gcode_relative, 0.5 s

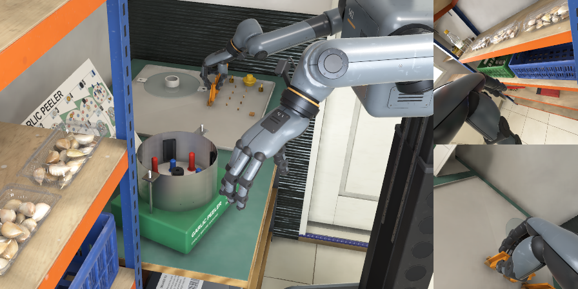R 401 -512 82, 2 0 -100, 94 -34 2, 11, tips 17 32 123, 25 59 125, 6 60 125, -13 40 66. L 428 430 384, 0 -1 -100, -87 -50 1, 96, tips 17 13 122, 29 -106 123, 6 -107 125, -18 -107 121. Base. Camera 593 1201 958, -10 -83 -54, -99 10 3

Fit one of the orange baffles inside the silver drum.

T1 G91 G1 X4.5 Y3.8 Z20.0 A0.2 B0.5 C-1.0 S0.0
T1 M100 (thumb) 3.6 22.3 -11.6
T1 M100 (index) -1.6 -11.1 -5.3
T1 M100 (middle) 0.0 -9.7 -5.0
T1 M100 (ring) 0.1 -0.1 -5.9
